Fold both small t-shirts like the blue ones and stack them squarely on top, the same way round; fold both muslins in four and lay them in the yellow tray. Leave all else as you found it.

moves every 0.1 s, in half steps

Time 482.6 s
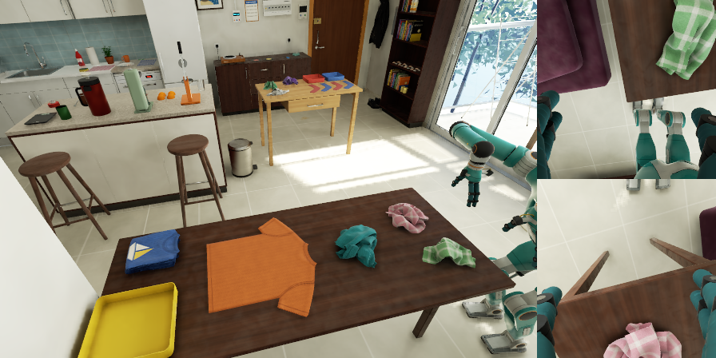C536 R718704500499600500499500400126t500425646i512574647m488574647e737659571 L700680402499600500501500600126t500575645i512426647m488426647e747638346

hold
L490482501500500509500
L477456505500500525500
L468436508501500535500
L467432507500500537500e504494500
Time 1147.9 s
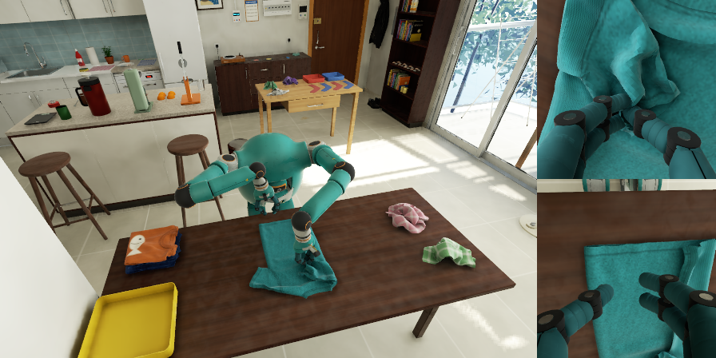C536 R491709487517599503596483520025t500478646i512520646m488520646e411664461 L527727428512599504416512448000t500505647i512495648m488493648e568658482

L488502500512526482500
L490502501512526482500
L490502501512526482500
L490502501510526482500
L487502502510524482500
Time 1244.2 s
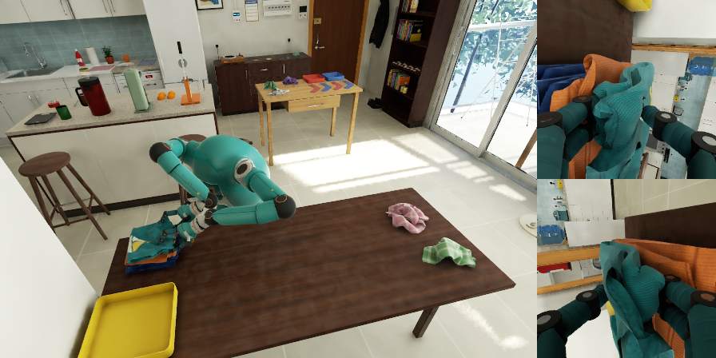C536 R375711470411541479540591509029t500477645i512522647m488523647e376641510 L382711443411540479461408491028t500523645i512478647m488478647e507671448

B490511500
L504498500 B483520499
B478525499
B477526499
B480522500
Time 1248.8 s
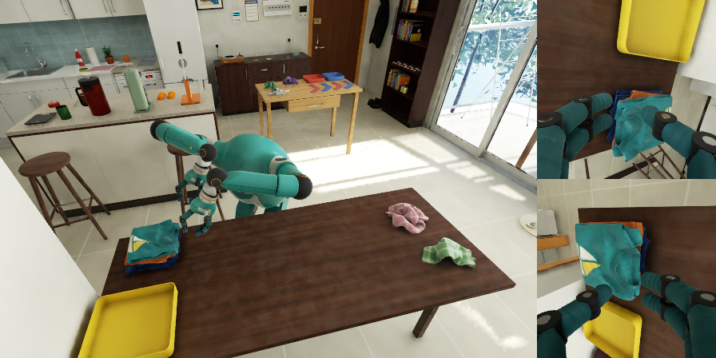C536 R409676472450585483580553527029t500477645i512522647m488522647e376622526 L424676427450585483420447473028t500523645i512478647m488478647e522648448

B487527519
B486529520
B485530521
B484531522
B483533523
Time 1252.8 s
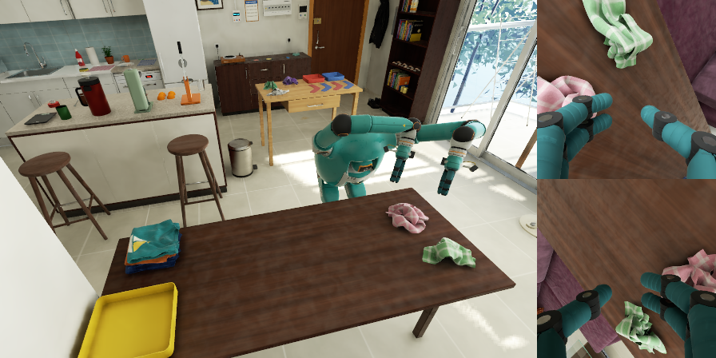C536 R632676497471585455546553571029t500477645i512522647m488522647e573622520 L671676472471585456454447429028t500523645i512478647m488478647e736648551

B495509507
B497507505
B498505503
hold
hold
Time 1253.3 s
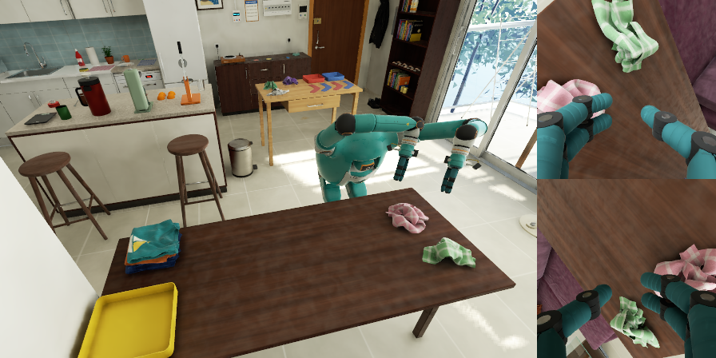C536 R636676500472585455545553572029t500477645i512522647m488522647e578622522 L676676474472585455455447428028t500523645i512478647m488478647e740648555

hold
hold
hold
hold
hold
R495508497505488498500t500496500i500504500m500504500 L498508517505488498500t500504500i500496500m500496500
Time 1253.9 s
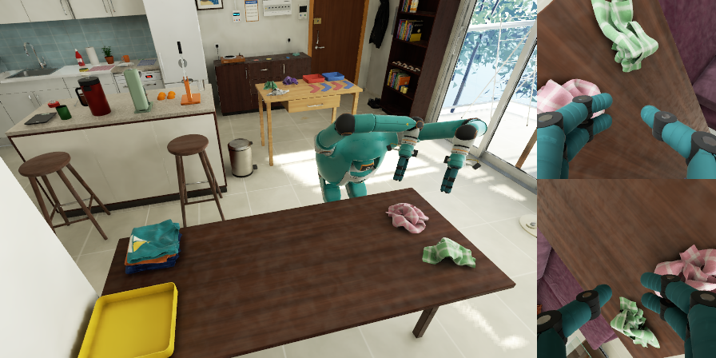C536 R635677499472585455544553572029t500477645i512522647m488522647e578622522 L675677474472585455456447427028t500523645i512478647m488478647e739648555

R489516494513476498500t500494500i500506500m500506500 L493516533513476498500t500506500i500494500m500494500
R486520492515472497500m500505500 L492518539515472497500
R486520492515472497500 L493518537515470497500
R488520493515470497500 L493520537515470497500
R488520493515470497500 L492518539515472497500
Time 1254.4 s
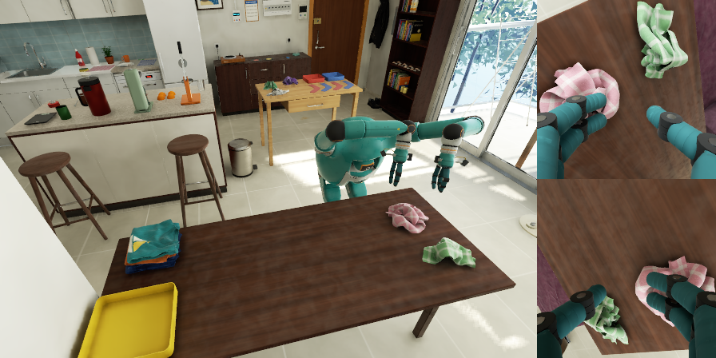C536 R632682498486591462524541588040t500471646i512528647m488528647e567627517 L674682485485591462476459412040t500529645i512472647m488472647e738645555

R486520492515472497500 L492518539515472497500
R487520491515472497500 L493518537515472497500
R489520491515472497500e466518491 L493520537515472497500
R488520493514472499500 L493520537515472497500
R488518493514472499500 L493518537515470497500
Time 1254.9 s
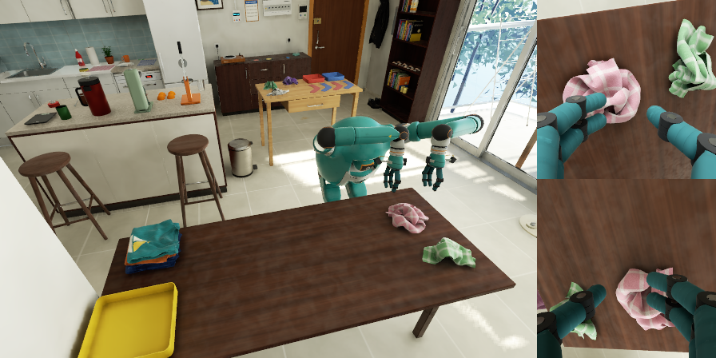C536 R629687496497596472500528596040t500471646i512528647m488528647e557633514 L672687495496596472500472404040t500529645i512472647m488472647e736643554

R488520493515470497500 L492518539515472497500
R487520491515470497500 L493518537515472497500e487488495
R489520491514474496500 L494518536514474496500
R493512496508484498500 L495512522508484498500
L498504508504494500500
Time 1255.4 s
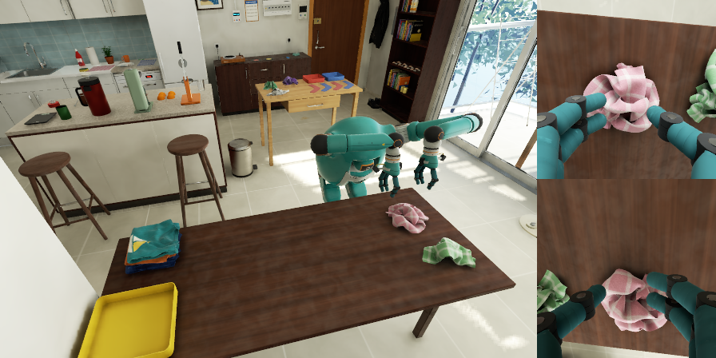C536 R627691495504598483480518596040t500471646i512528647m488528647e551639511 L671691504503598482520482404040t500529645i512472647m488472647e733640553

hold
hold
L505512503492514502500t500496500i500505500m500505500
L511522506485526506500t500495500i500506500
L513526509483530506500m500505500
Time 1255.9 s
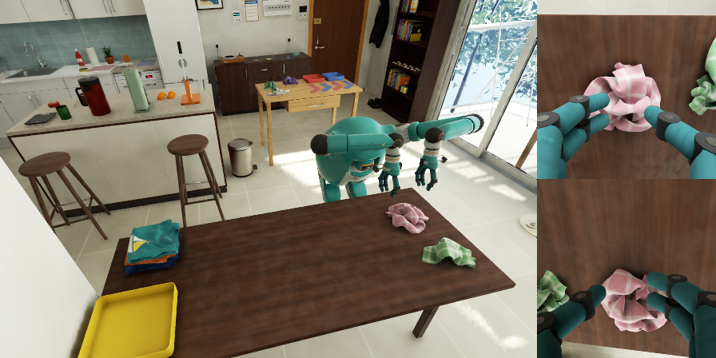C536 R627691495504598483480518596040t500471646i512528647m488528647e551639511 L672694504498597476509476403032t500526645i512476647m488476647e737643555

L511524509483532506500t500498500i500501500m500501500
L512524507481532506500t500496499i500503499m500504499
L512526507481530506500t500498500i500502500m500502500
L511526509483530506500t500496499i500504499m500503499
L514526508483532506500t500492498i500507498m500506498
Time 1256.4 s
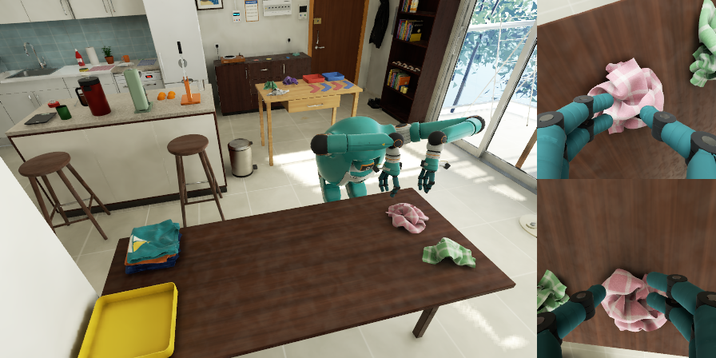C536 R627691495504598483480518596040t500471646i512528647m488528647e551639511 L675701506484591462483460410025t500521645i512480646m488479646e748649566

L514526508483532506500t500500501i500499500m500500501
L512526507482530508500t500502501i500498501m500499501
L512524507482530508500
L512524507483530506500
L512526507483532506500m500499500
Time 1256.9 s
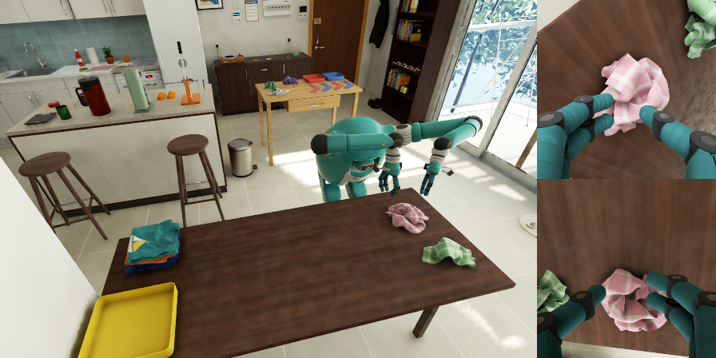C536 R627691495504598483480518596040t500471646i512528647m488528647e551639511 L678707508467583455462444426025t500522645i512479647m488480647e756656579

L512528507483532506500
L514526508483532506500
L512526507483530506500
L513526505483530506500
L513524505483530506500
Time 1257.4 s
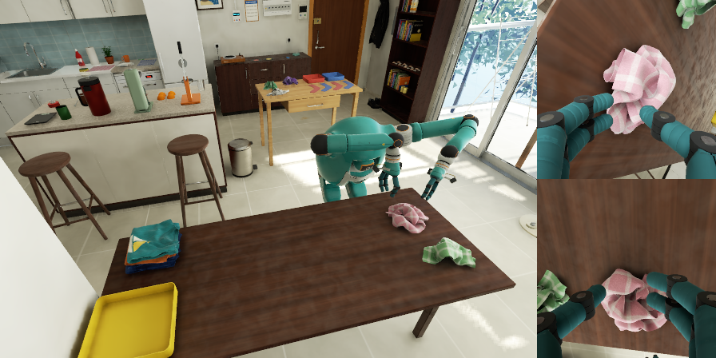C536 R627691495504598483480518596040t500471646i512528647m488528647e551639511 L681714510449573454447432449026t500522645i512479647m488479647e760660591

L508514502488518505500
hold
hold
L500500500
R505504503t500504500i500496500m500495500
R526520523498500499500t500503499i500498499m500497499
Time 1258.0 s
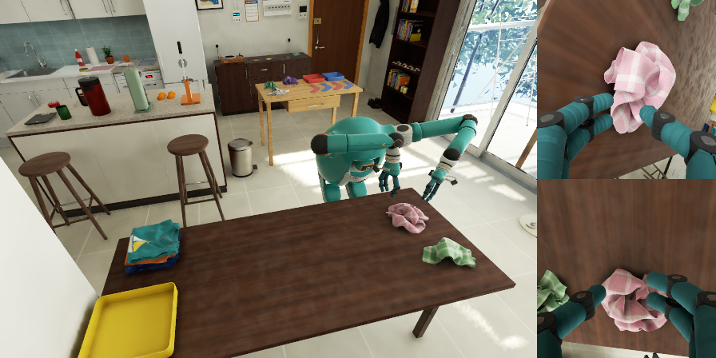C536 R627692495504598483480518596039t500471646i512527647m488527647e551639511 L682715510446571454446429455026t500522645i512479647m488479647e760660594

R547540547496500500500t500507499i500495499m500494499
R558550557494500499500t500501500i500499500m500498500e554496493
R559552560494500499500t500505499i500496499m500496499
R557548559494500499500t500500501i500499501m500500501
R552546554495500497500t500503500i500498500m500498500
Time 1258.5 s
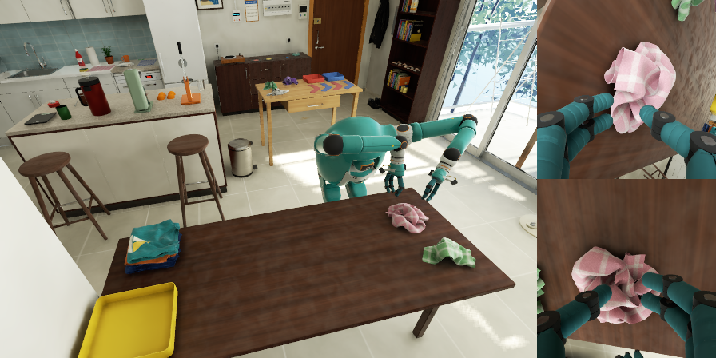C536 R641704509504597478480523595028t500477645i512523646m488522646e566639509 L682715510446571454446429455026t500522645i512479647m488479647e760660594

R535530533t500499501i500500501m500501501
R512510511m500501500
R502500501500500500500
hold
hold
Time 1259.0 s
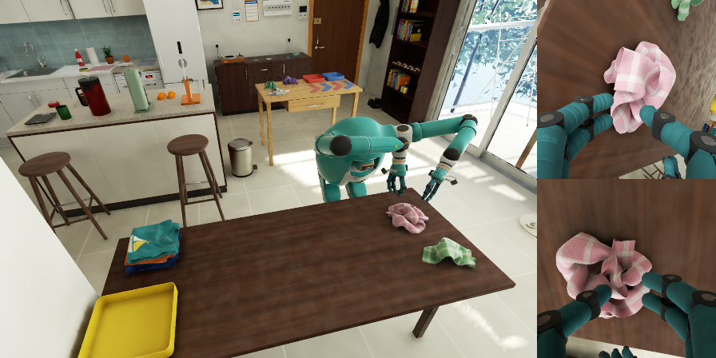C536 R646708513505597476481524595030t500476646i512523647m488523647e571640509 L682715510446571454446429455026t500522645i512479647m488479647e760660594

hold
hold
Le504508502
hold
Le503512499
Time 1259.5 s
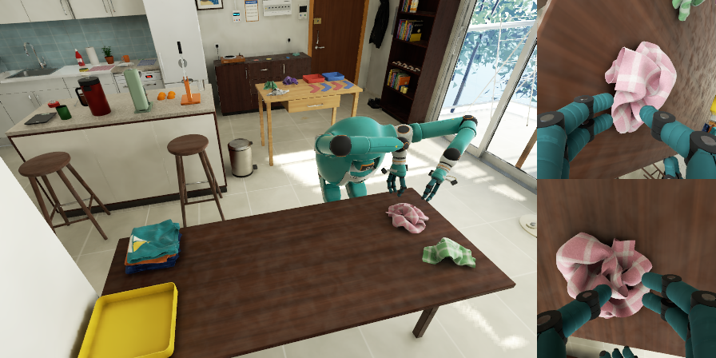C536 R646708513505597476481524595030t500476646i512523647m488523647e571640509 L682715510446571454446429455026t500522645i512479647m488479647e760661594

hold
Le501512498
hold
L500502500501502498500e504518497
Le504518497
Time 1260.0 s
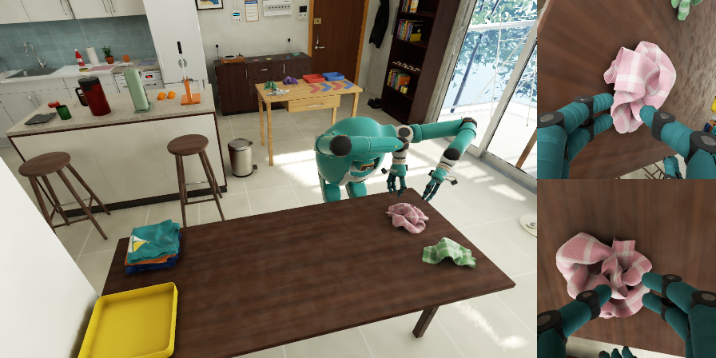C536 R646708513505597476481524595030t500476646i512523647m488523647e571640509 L682715510446571455445430455026t500522645i512479647m488479647e761664594

L499502502500500500500e503520499
Le504518502
Le504526500
Le502526496
Le504532497
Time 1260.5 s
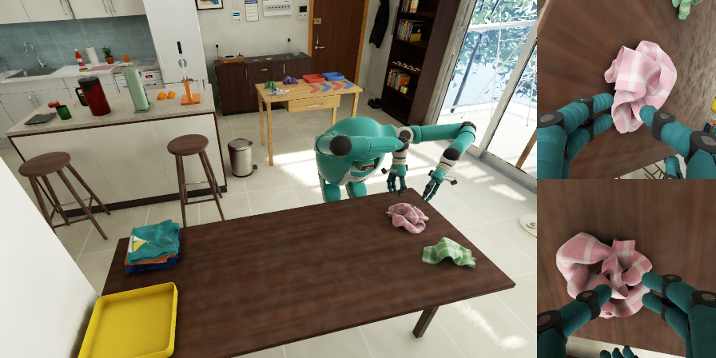C536 R646708513505597476481524595030t500476646i512523647m488523647e571640509 L682716510446571455446429455026t500522645i512479647m488479647e762670593

Le504536497
R498502499 L501498503501498498500e502532496
R491518491508500502500e489512494 L502486513504486497500e501498507
R485534482514500503500e483522489 L503472524505472496500
R481542480519500503500 L502464529505466496500
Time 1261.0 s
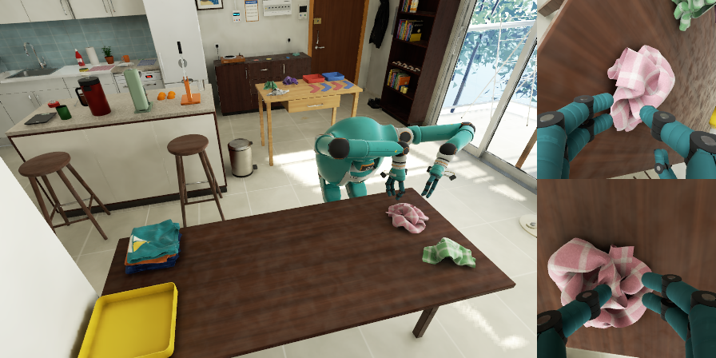C536 R643712511503599483480517596030t500476646i512523647m488523647e570643507 L682712513454573449451432446026t500522645i512479647m488479647e762672595

R481542480519500503500 L501464528505468496500
R486532483512500502500 L502474522505476496500
R492520489508500502500 L501484514504484497500e501510494
R495514493506500501500 L506486510503486499500e503510499
R495514493506500501500 L520484509502482501500e491448536
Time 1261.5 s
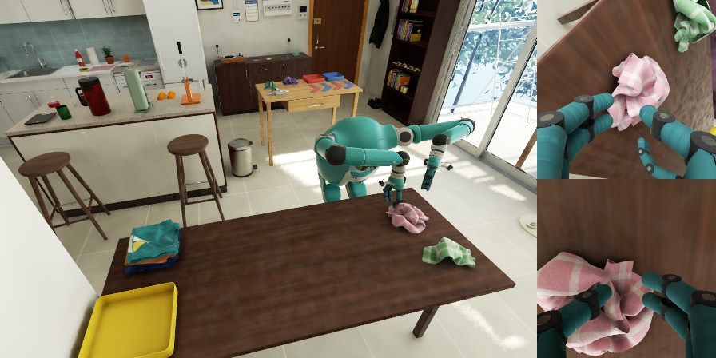C536 R641719508501600494480507598030t500476646i512523647m488523647e567649505 L684705518466575444462434435026t500522645i512479647m488479647e762667597

R492514493506500501500 L518484510501484498500e466380554
R493512496504500500500 L490492510502494496500e447362530
R495508497 L478500506e459414505
R499504497 Le483472498
R503502499502500501500
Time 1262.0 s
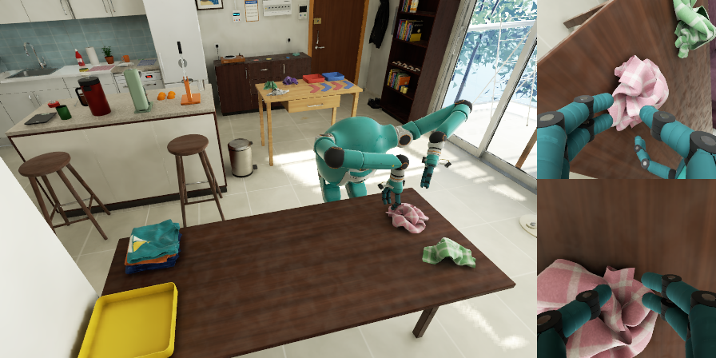C536 R639722507501600496480504598030t500476646i512523647m488523647e565652504 L683704519470576443464435433026t500522645i512479647m488479647e753643604

hold
hold
R498514499
R498530499
R500536500
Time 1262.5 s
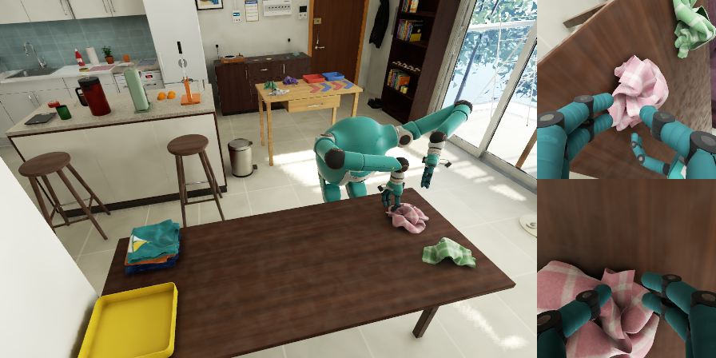C536 R640725507501600497480503598030t500476646i512523647m488523647e566653503 L683704519470576443464435433026t500522645i512479647m488479647e753644604

R501534498
R501534498
R499534497
R498520499
hold
hold
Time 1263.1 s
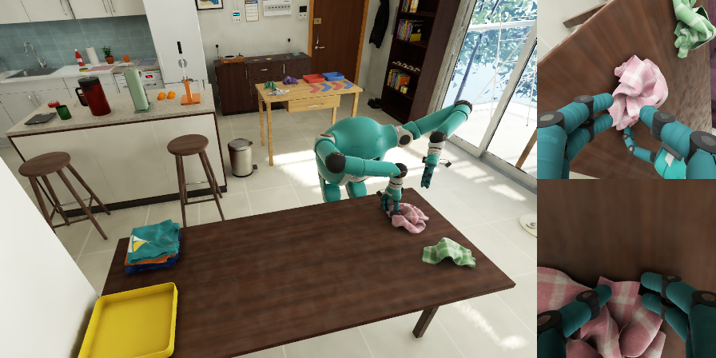C536 R640732506501600497480503598029t500476646i512522646m488522646e567658502 L683704519470576443464435433026t500522645i512479647m488479647e753644604

R499506497t500504500i500497501m500497501
Rt500505500i500496501m500496501
R500506496t500505500i500495500
Rt500505500i500494500m500494500e502496501
R501508494t500505500i500494500m500494500
R499508493497500501500t500505500i500495500
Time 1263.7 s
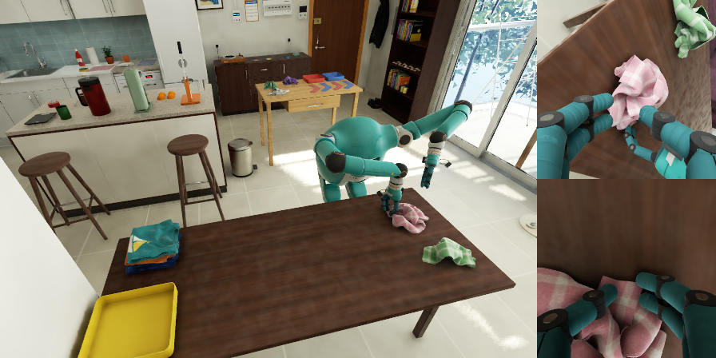C536 R640732506501600498480503598018t500483646i512517647m488519647e567657502 L683704520470576443464435433026t500522645i512479647m488479647e753644604

Rt500505500i500495500m500495500
Rt500505500i500495500m500495500
R498508495t500505500i500495500m500495500
Rt500505500i500495500m500495500
R500506496t500505500i500495500m500495500
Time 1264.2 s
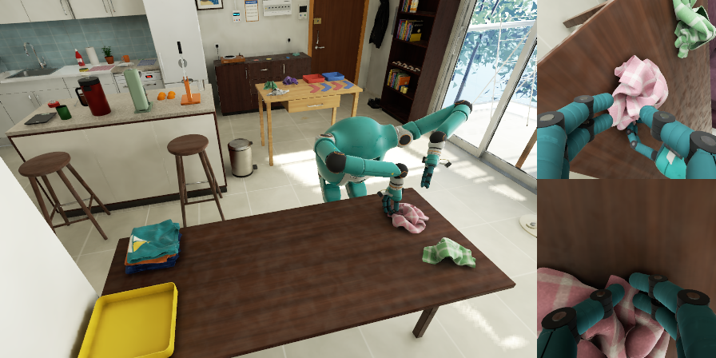C536 R640732505501600496480504598005t500490646i512510647m488513647e567657502 L683704519470576443464435433026t500522645i512479647m488479647e753644604

Rt500505500i500495500m500495500
Rt500505500i500494500m500495500
R498508499t500501500i500494500m500494500
Ri500493499m500493499
Rt500505498i500497498m500496498
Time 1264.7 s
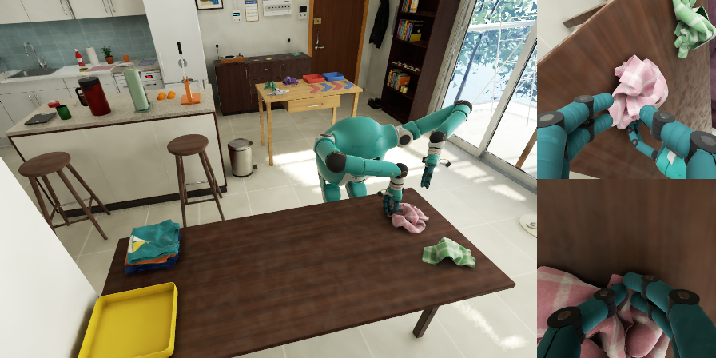C536 R640731505501600496480504598000t500491646i512504647m488510648e567657502 L683704520470576443464435433026t500522645i512479647m488479647e753644604

Rt500510496i500495497m500493497
Rt500514494i500492496m500490496
Rt500513494i500491496m500489496
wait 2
R498496499
R496486498
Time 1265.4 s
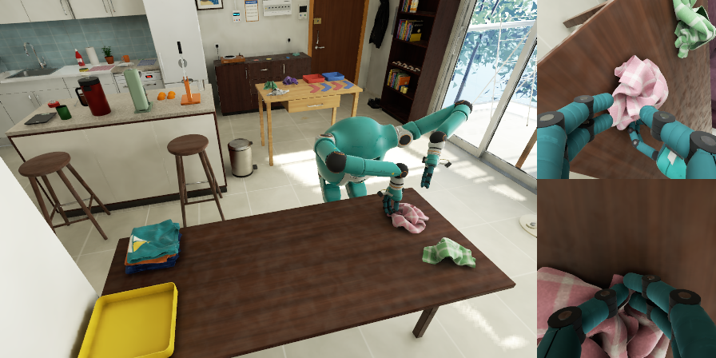C536 R640731505501600496480504598000t500496645i512503646m488508646e567657502 L683704519470576443464435433026t500522645i512479647m488479647e753644604

R498476499m500491496
R498472499
R498470499
R496470498 L499498497503498499500
R490458492496500500500 L501492487505492498500
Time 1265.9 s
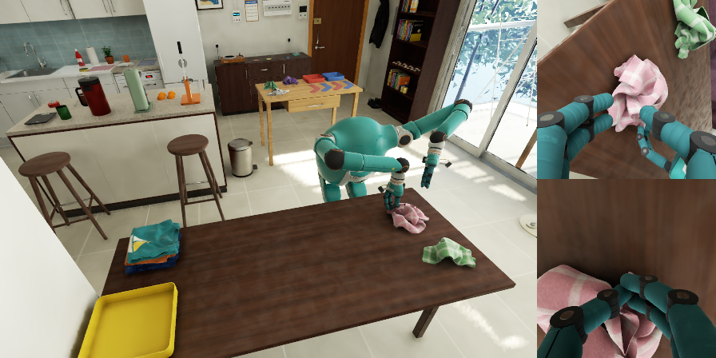C536 R639723504501600496480504598000t500496645i512502646m488508646e565654503 L683704519470577444465436431026t500522645i512479647m488479647e752643604

R481446485492500498500e474464513 L501486473506486497500
R476440482489500496500 L499482468508482498500
R476440482488500498500 L499480468508482498500e455452473
R477440483489500499500 L500480466509482496500e467470468
R477440483489500499500 L500482466509482496500e471478466
